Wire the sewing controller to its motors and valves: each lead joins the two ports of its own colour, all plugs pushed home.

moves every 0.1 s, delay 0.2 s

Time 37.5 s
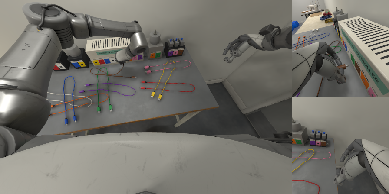C562 R596583354467594509525500597013t516530622i518571624m507547580r489543572e651568257 L458625391491591540598500522001t518461622i520436623m507452568r489453560e421543339 E500562

L499511505t501486495
L499504501t502488496i501512495
L499500499t501493498i500507497
Lt501494499i500506498
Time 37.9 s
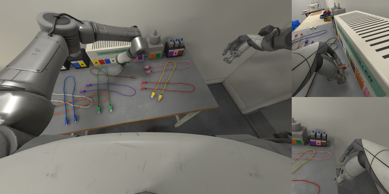C562 R596583354467594509525500597013t516530622i518571624m507547580r489543572e651568257 L457631395491591540597500522001t518461622i520436623m507452568r489453560e424548339 E500562

Lt501494498
L500499501
L502500504
L502499505
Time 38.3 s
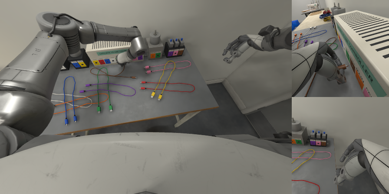C562 R596583354467594509525500597013t516530622i518571624m507547580r489543572e651568257 L457631395491591540598500522002t518462622i519436624m507452568r489453560e424548339 E500562

L501499504
L499498503
L499498502
L499498502
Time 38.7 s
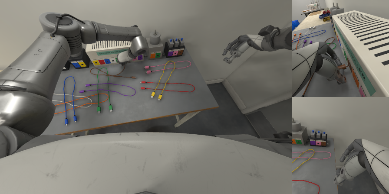C562 R596583354467594509525500597013t516530622i518571624m507547580r489543572e651568257 L458632397491591540598500522002t518462622i519436624m507452568r489453560e426549339 E500562

L499499501
L498501500
L497503500t501492497i501508496
L496503500t502490497i502509496
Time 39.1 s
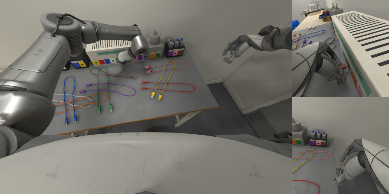C562 R596583354467594509525500597013t516530622i518571624m507547580r489543572e651568257 L458631398491591540598500522002t518462622i519436624m507452568r489453560e426549339 E500562

L497501501t502488496i502511495
Lt502487495i502512494
L498498502t502485494i502513493
L498498502t502485494
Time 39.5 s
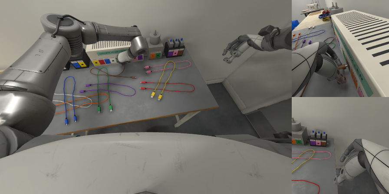C562 R596583354467594509525500597013t516530622i518571624m507547580r489543572e651568257 L458632398491591540598500522002t518461622i519436623m507452568r489453560e426549339 E500562

L498498502
L498499502t502485495
hold
hold
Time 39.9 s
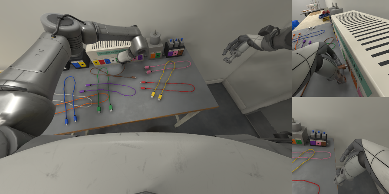C562 R596583354467594509525500597013t516530622i518571624m507547580r489543572e651568257 L458632399491591540598500522001t518461622i519437623m507452568r489453560e426549340 E500562

L498499503
L497499504
L497499504
hold
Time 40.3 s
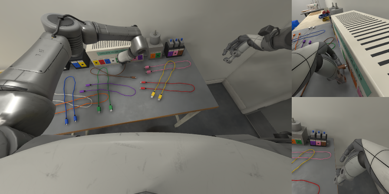C562 R596583354467594509525500597013t516530622i518571624m507547580r489543572e651568257 L458632399491591540598500522001t518461622i519436623m507452568r489453560e427549340 E500562

hold
L497499502
L498499499
L498499498
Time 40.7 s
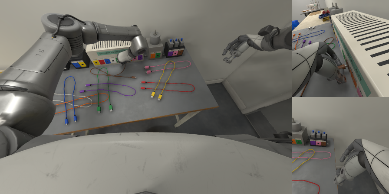C562 R596583354467594509525500597013t516530622i518571624m507547580r489543572e651568258 L458632399491591540598500522001t518461622i519436623m507452568r489453560e427549340 E500562

L499499496
L499499496
Lt502487495i502511496
Lt501492497i501506498
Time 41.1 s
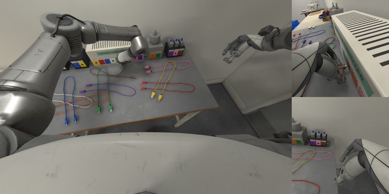C562 R596584354467594508525500597013t516530622i518571624m507547580r489543572e651568257 L458632398491591540598500522001t518461622i519436623m507452568r489453560e426549339 E500562

Lt502493497i501505498
L499499499499500500500
L499500499499502500500
L498500499498504499500t501494498
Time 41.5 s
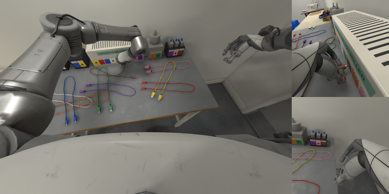C562 R596583354467594509525500597013t516530622i518571624m507547580r489543572e651568257 L458632397491591540598500522002t518461622i519435623m507452568r489453560e426549339 E500562

L498499500
L498499501
L499499501500501500500
L499499501
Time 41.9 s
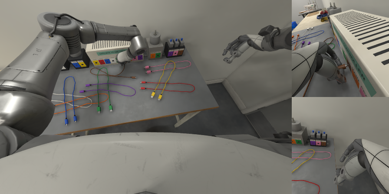C562 R596583354467594509525500597013t516530622i518571624m507547580r489543572e651568257 L457632398493592538598500519002t518461622i519435623m507452568r489453560e425549339 E500562

L498501500
L497503499
L497502500
hold
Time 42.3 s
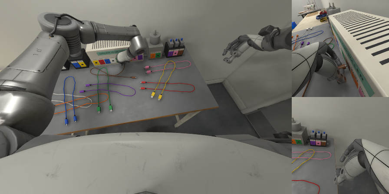C562 R596583354467594509525500597013t516530622i518571624m507547580r489543572e651568257 L457633398493592538598500518002t518461622i519435623m507452568r489453560e425549339 E500562

L499498501t501493497i501507497
L500498501t501491497i501509496
Lt502490497i502510496
Lt502488496i502512495
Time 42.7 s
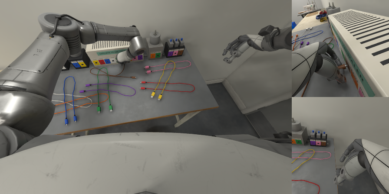C562 R596583354467594509525500597013t516530622i518571624m507547580r489543572e651568257 L457633399493592538598500518002t518461622i519435623m507452568r489453560e425549339 E500562

Lt502487495i503513494
Lt502486494i503514493
Lt502482493i503517491
Lt504473487i505526483m500500501r500500501
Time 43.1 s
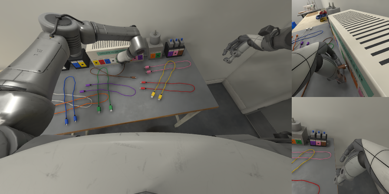C562 R596583354467594509525500597013t516530622i518571624m507547580r489543572e651568257 L457633399493592538598500518001t518461622i519436623m507452568r489453560e425549339 E500562

L499499501t504470485i506528481
L498499503t504470484i507529481
L498498505t504470484m500500499
L497499507t504470484r500500499
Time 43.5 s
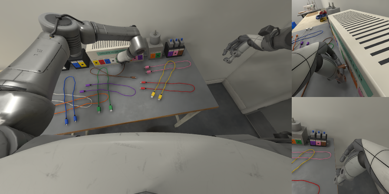C562 R596583354467594509525500597013t516530622i518571624m507547580r489543572e651568257 L457633399493592538598500518000t518459622i519436623m507452569r489453561e425549339 E500562

L497499508t504470484i507529480
L496499509t504470485
L496500510t504470485
L496501508t504470485i507529481
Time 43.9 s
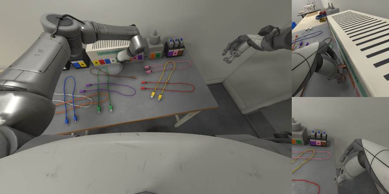C562 R596583354467594509525500597013t516530622i518571624m507547580r489543572e651568258 L457633401493592538598500518000t518459621i519436623m507452568r489453560e426549340 E500562

L495503507t504470484
L495504507501500500500t504470484
L494505506t503470485
L496503503t503470486
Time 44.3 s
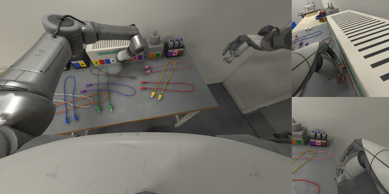C562 R596583355467594509525500597013t516530622i518571624m507547580r489543572e650568258 L456633402493592538598500518000t518460620i519436622m507452568r489453560e426550341 E500562

L497501500t503470486i506528482
L497500499t503470485
L498499499t503470485
Lt503470485
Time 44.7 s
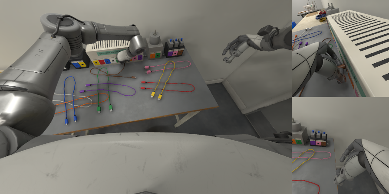C562 R596584355467594509525500597013t516530622i518571624m507547580r489543572e651568258 L456633401493592539598500518000t518460621i519437622m507452568r489453560e426550340 E500562

Lt503470485
Lt503470485
Lt504470484
Lt503476489i505522487
Lt501492497i502508496
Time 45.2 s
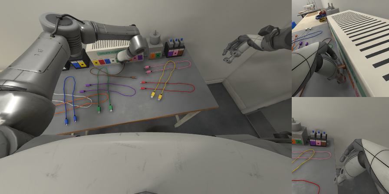C562 R596583354467594509525500597013t516530622i518571624m507547580r489543572e651568257 L457633401493592539598500518000t518460621i519437622m507452568r489453560e426549339 E500562

Lt500501500i501500500
Li500499500
hold
Lt500500499i499500500
Lt500502500i500498500
Lt499506500i499494500m500501504r500501503
Lt499507501i499493500m500501506r500501506
Lt499506501i499496501m500500506r500501506
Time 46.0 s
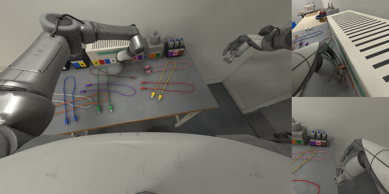C562 R596583354467594509525500597013t516530622i518571624m507547580r489543572e651568257 L456633401493592539598500518004t517463621i519434623m507452568r489453560e426549339 E500562

Lt500502501m500500507r500501506
Lm500500506r500501505
Lm500501505r500502504
Lm500500502r500501503
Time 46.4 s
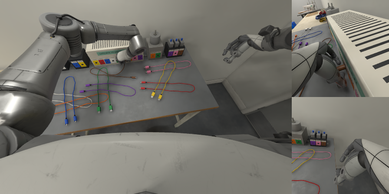C562 R596583354467594508525500597013t516530622i518571624m507547580r489543572e651568257 L456633401493592539598500518014t516470622i518428624m507452575r489455567e426549339 E500562

L499499498m500500502
L500497496
L500495494
L500490491
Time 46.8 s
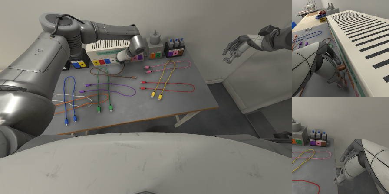C562 R596583354467594508525500597013t516530622i518571624m507547580r489543572e651568257 L456633400493592539598500518013t516470622i518428624m507453579r489457571e426549339 E500562

L501486486
L502481482
L502479480
L502481481
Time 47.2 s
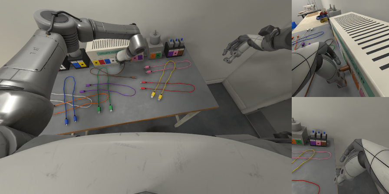C562 R596583354467594508525500597013t516530622i518571624m507547580r489543572e651568257 L457629397493592539598500518013t516470622i518428624m507453580r489456571e423546339 E500562

L502485485
L501492491
hold
hold
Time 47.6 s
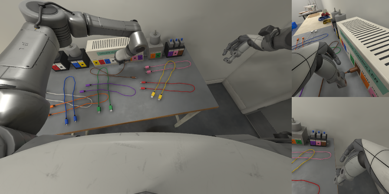C562 R596583354467594509525500597013t516530622i518571624m507547580r489543572e651568257 L459622390493592539598500518013t516470622i518428624m507453580r489456571e420541339 E500562

L499499499
L497498497
L489492488
L479485479500499500500e481483495
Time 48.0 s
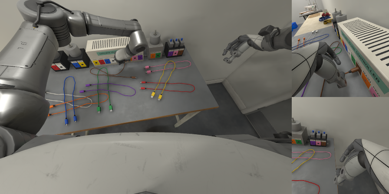C562 R596583354467594508525500597013t516530622i518571624m507547580r489543572e651568257 L459621389493592539598500518013t516470622i518428624m507453580r489456571e420541338 E500562

L467483472500493500500e475476492
L458485469500486500500e475472490
L451489469500480500500e473476488
L448492471499476500500e473481487
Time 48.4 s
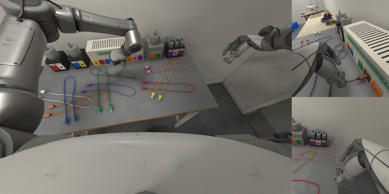C562 R596584354467594509525500597013t516530622i518571624m507547580r489543572e651568257 L451617382492592539598500521013t516470622i518428624m507453580r489456571e412535336 E500562

L447495474499474500500e471490486
L447498476499473500500e469498485
L446500477499472501500
L446501478500472501500
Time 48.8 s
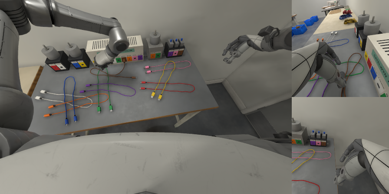C562 R597584354467594509525500597013t516530622i518571624m507547580r489543572e651568257 L430613370481592535586499550013t516470622i518428624m507453580r489456571e400526330 E500562

L447503479500472500500
L447505480500472500500
L447506480499472501500
L448507481499473501500
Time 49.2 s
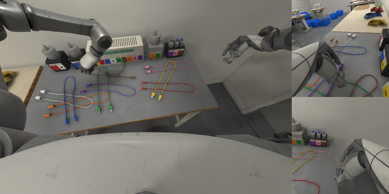C562 R597584354467594509525500597013t516530622i518571624m507547580r489543572e651568257 L408614360469592525560499580013t516470622i518428624m507453580r489456571e386527322 E500562

L451508483500476500500
L454509484501478500500
L459509485500481501500
L465509486500485501500
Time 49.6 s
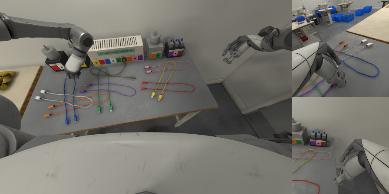C562 R597584354467594509525500597013t516530622i518571624m507547580r489543572e651569257 L387617352461592510525500597013t516470622i518428624m507453580r489456571e374531313 E500562

L472509489500492500500
L479507491
L489504494
L496501497
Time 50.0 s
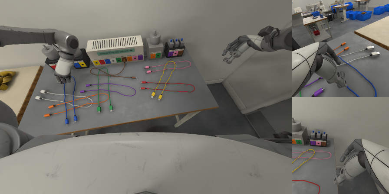C562 R597584354467594509525500597013t516530622i518571624m507547580r489543572e651569257 L372621347460592501504500600013t516470622i518428624m507453580r489456571e368534306 E500562

hold
hold
hold
hold
B501497504
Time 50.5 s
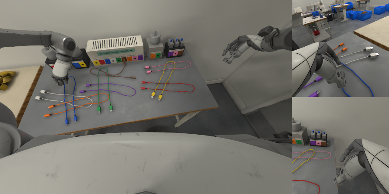C562 R597584354467594509525500597013t516530622i518571624m507547580r489543572e651568257 L369622345460592501504500600013t516470622i518428624m507453580r489456571e366534305 E500562

B504490516
B508479534
B513469550
B516462561
B518459567
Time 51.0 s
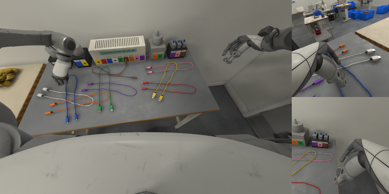C562 R597583354467594509525500597013t516530622i518571624m507547580r489543572e652569257 L369623346460592502504500600013t516470622i518428624m507453580r489456571e368534306 E500562

L501499499 B518459567
B516462561
B513469550
B509479536
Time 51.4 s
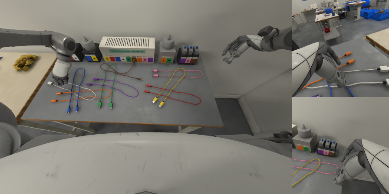C562 R597584354467594508525500597013t516530622i518571624m507547580r489543572e651569257 L369622345460591501504500600013t516470622i518428624m507453580r489456571e366534305 E500562

B504490518
hold
hold
hold
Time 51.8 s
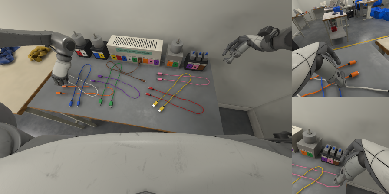C562 R596584354467594508525500597013t516530622i518571624m507547580r489543572e650568256 L368622345460591502504500600013t516470622i518428624m507453580r489456571e365534304 E500562

hold
hold
hold
hold
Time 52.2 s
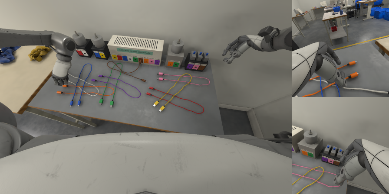C562 R597584354467594509525500597013t516530622i518571624m507547580r489543572e652568257 L369622345460592502504500600013t516470622i518428624m507453580r489456571e367534305 E500562

hold
L488509501500499500500
L478519503500497500500
L476527503500497500500
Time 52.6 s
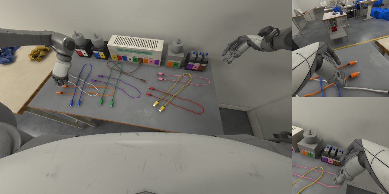C562 R597584354467594509525500597013t516530622i518571624m507547580r489543572e651568257 L369622345460592501504500600013t516470622i518428624m507453580r489456571e367534305 E500562

L481529502501498501500
L487526500501499501500
L493522500
L497517499
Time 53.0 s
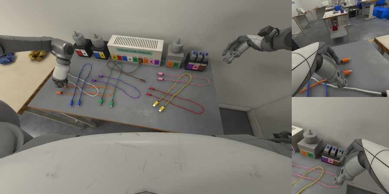C562 R597584354467594509525500597013t516530622i518571624m507547580r489543572e652568257 L360632346459591499500501600013t516470622i518428624m507453580r489456571e367541306 E500562

L499513499
L500507499
hold
hold
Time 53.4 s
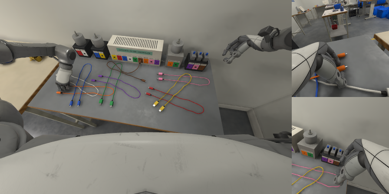C562 R597584354467594509525500597013t516530622i518571624m507547580r489543572e651568257 L358640347459591500500500600013t516470622i518428624m507453580r489456571e368546308 E500562

L500503500t500497500i500503500
L500505500t501496500i501505500
hold
Lt500496501i500504501
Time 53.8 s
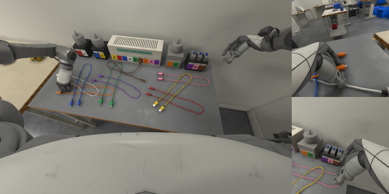C562 R597584354467594509525500597013t516530622i518571624m507547580r489543572e651569257 L358641347459591500500500600011t517468622i518429623m507453580r489456571e368546308 E500562

Li500503501
Lt501497501i500503501
Lt500497501i500504501
L499503498t501496501i500504501
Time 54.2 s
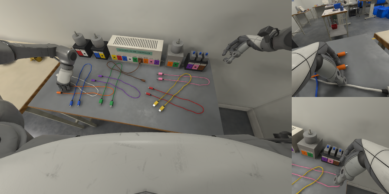C562 R597584354467594509525500597013t516530622i518571624m507547580r489543572e651569257 L358641347459591500500500600005t517465622i519434623m507453580r489456571e368547308 E500562

L499498499t500498499i500502499
L498491499t500492497i501507496m500500497r500500497
L498480499t501487495i502512493
L500470498t500491497i501509496m500500496r500500497
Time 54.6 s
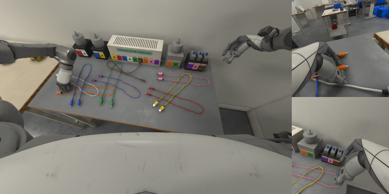C562 R597584354467594508525500597013t516530622i518571624m507547580r489543572e651569257 L358640347459591500500500600003t517464622i519436624m507453580r489456571e368546308 E500562

L501467498t500496499i501504499m500500497r500500497
L501469499t500496499i501504498m500500497r500500497
L500481499t500494498i501506497m500500497r500500497
Lt500495499i501505498m500500497r500499497
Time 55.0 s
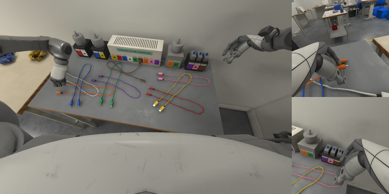C562 R597584354467594509525500597013t516530622i518571624m507547580r489543572e651568257 L358629347459591501500500600002t518463622i519436623m507453576r489456567e366540305 E500562

L499500499t500495498m500500497r500499497
Lt500495498m500500497r500499497
Lt500494498i501506497m500500497r500499497
L505497500500501500500
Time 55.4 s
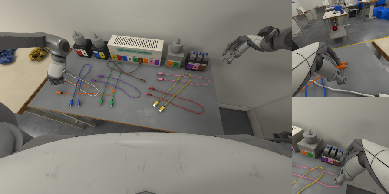C562 R597584354467594508525500597013t516530622i518571624m507547580r489543572e651568257 L358626347459591500500500600002t518463622i519436623m507453572r489455563e366537304 E500562

L518492504499506500500t500494499m500499498r500499498
L534487507498512501500
L548486510498516502500t500494499m500499498r500499499e519490520
L557488510498518502500t500494498r500499500
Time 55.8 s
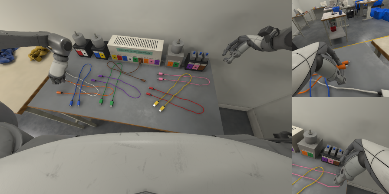C562 R597584354467594509525500597013t516530622i518571624m507547580r489543572e652568257 L363624348459591502506501600002t518463622i519436623m507452569r489454560e367536305 E500562

L560490511497518502500t500492497i501508497
L561493511497518502500t500490496i501509496e538492533
L562495511497519502500t501489496i502511495e546485535
L561495510498519503500t501487496i502512495e551486534
